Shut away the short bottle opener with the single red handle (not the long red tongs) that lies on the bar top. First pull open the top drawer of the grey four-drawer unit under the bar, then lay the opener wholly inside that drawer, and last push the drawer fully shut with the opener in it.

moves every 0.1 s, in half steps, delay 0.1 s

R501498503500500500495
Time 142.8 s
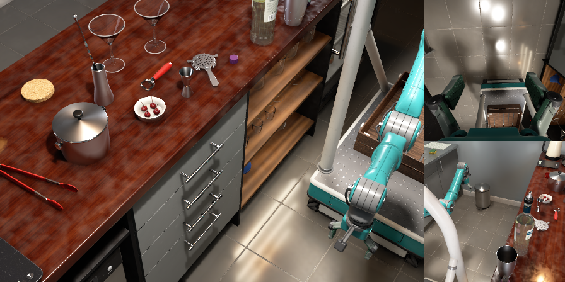C548 R597830448500600500419500559096

R494498508499500502500
R485496521499500504484
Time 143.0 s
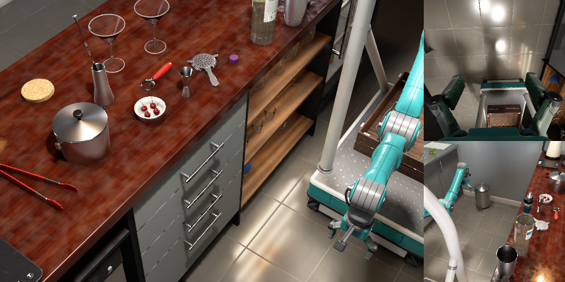C548 R597830448500600500419500559096

R468498539497500508500
R453498558496498512479
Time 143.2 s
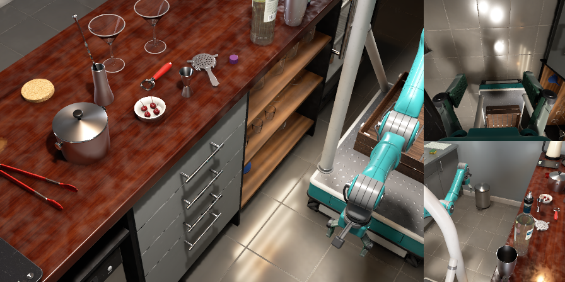C548 R595830451498600499419498559082

R441498571497498515500
R437498578497500515485
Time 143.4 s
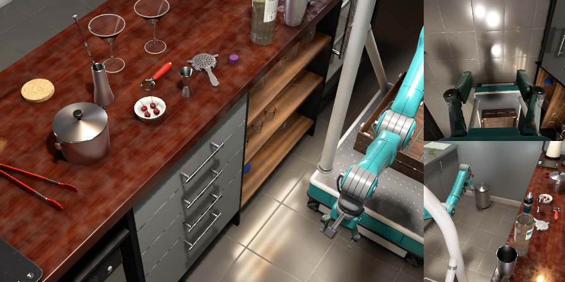C548 R589830458493600498419495558068

R435498581500500514500
R435498581501498516487
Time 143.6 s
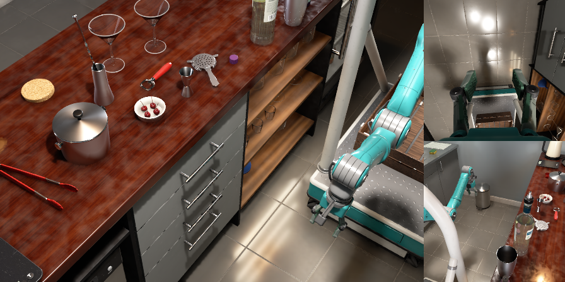C548 R581830467487599496419492558057

R436498580501498516500
R436498580501500516491
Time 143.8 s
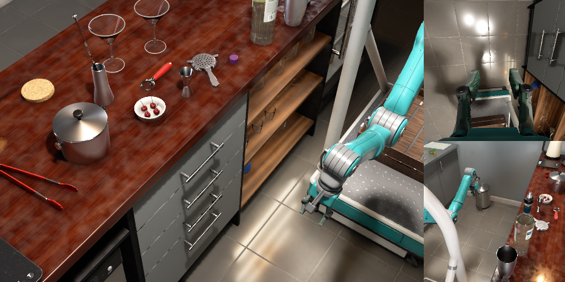C548 R576830473483598497419488558050

R435498581503500514500
R435496581505500513494
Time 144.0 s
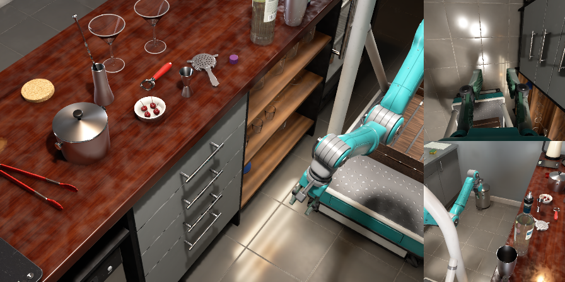C548 R567830484476597497420482558041

R435498581505500513500
R436498580506500512496
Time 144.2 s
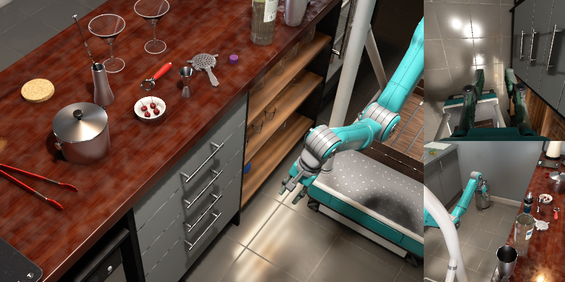C548 R559830493472596499421477557035

R437498581508500513500
R437496581508500513500
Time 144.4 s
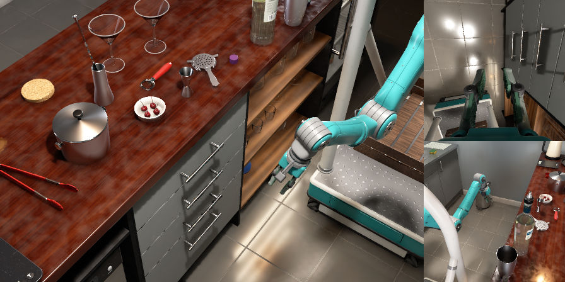C548 R552830502468595501422473556031

R436496580508500510500
R435496581508500510497
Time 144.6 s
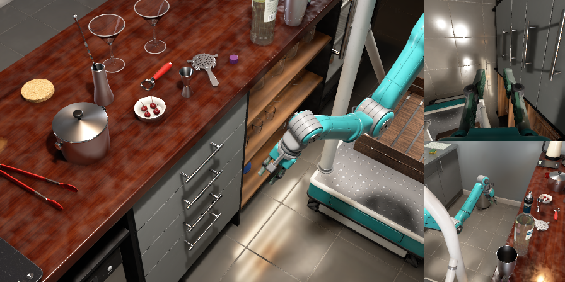C548 R546830509464593503423469555031

R436498580508500513500
R436498580508500513500
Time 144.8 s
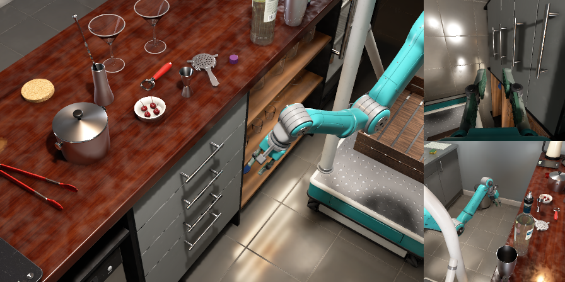C548 R537830520460591506424463554028

R440498577508500510500
R444498571506500509500
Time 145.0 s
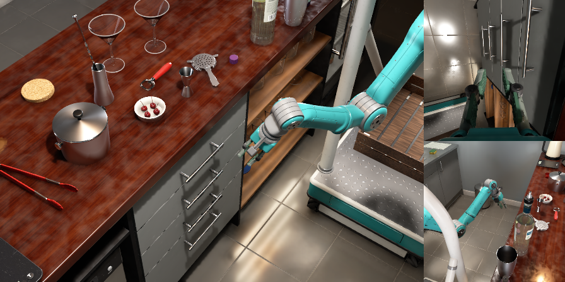C548 R529830529456589508426459553028

R456496557506500509500
R470496540
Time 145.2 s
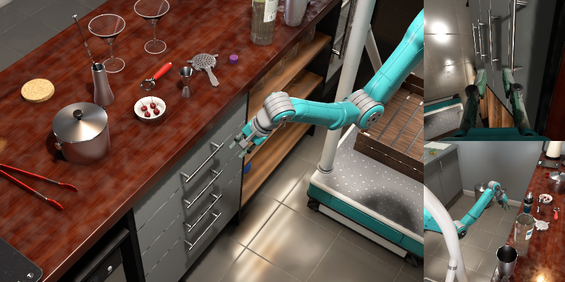C548 R523830536454588510427455552028

R484498523
R494498508502500501500
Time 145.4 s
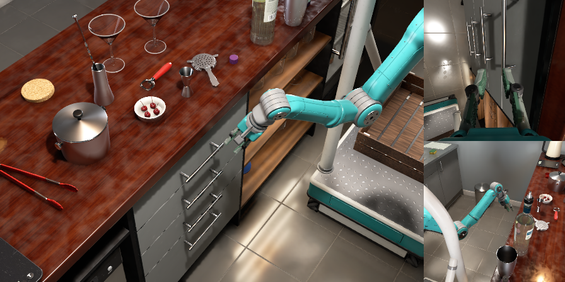C548 R520830540452587511428454552028

R502496501
hold
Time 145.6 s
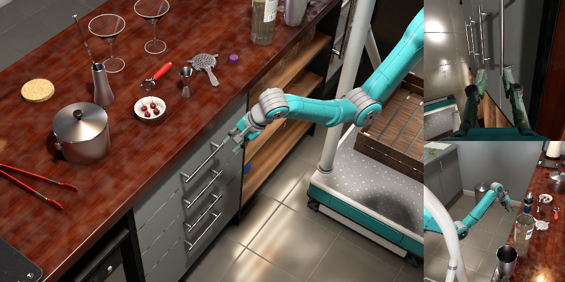C548 R520830540452587512428453551028

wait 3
R503496499
hold
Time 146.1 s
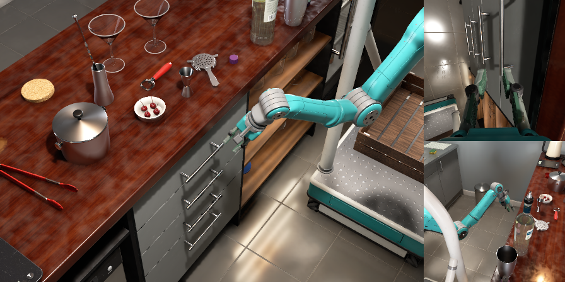C548 R520830540452587512428453551028

hold
hold
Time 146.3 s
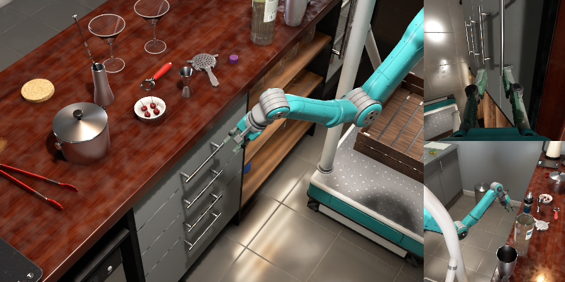C548 R520830540452587512428453551028

R488504496
R472512491
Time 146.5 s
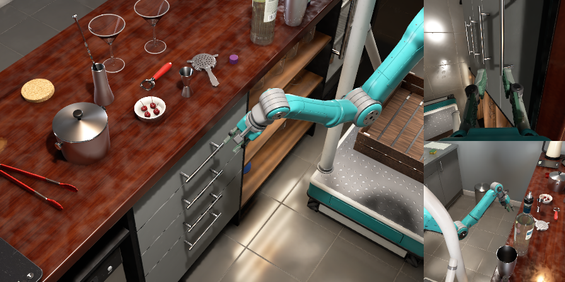C548 R520830540452587512428453551028

R454522483
R437532476499502502500
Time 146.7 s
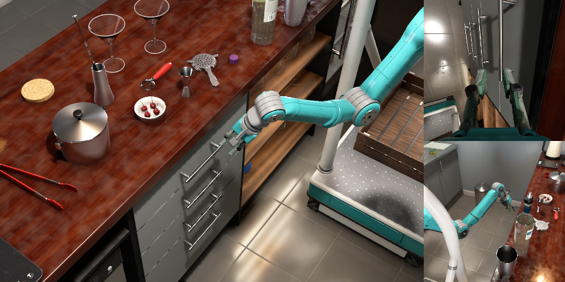C548 R516832538452587512428453551028

R431540477
R438544481
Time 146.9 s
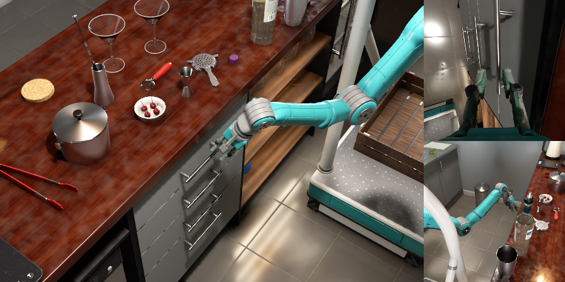C548 R508837535452587512429453552028

R452542492
R467540502
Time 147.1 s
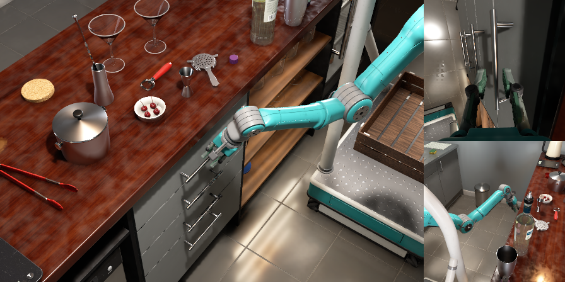C548 R501842533452587513429453552028

R478534504
R485526504
